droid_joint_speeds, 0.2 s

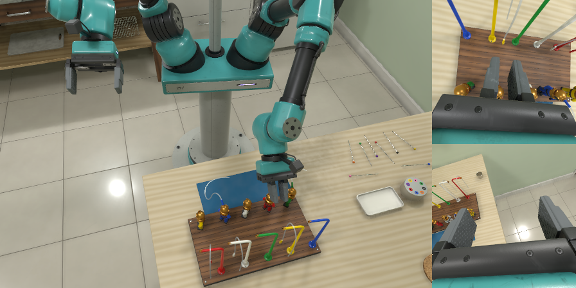R joints 8 4 108 129 -3 27, 604 -336 417, 90 -2 -43, 0 -100 4, 94. L joints -12 48 82 96 -26 82, 786 104 155, 74 7 -67, 13 -99 3, 17. Camera 1186 -109 935, -60 6 -79, 9 100 1

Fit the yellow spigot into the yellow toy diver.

[0.00, 0.00, 0.00, 0.01, 0.00, -0.01, 0.00, 0.08, 0.37, -0.44, 0.12, -0.07, 0.01, 0.82]
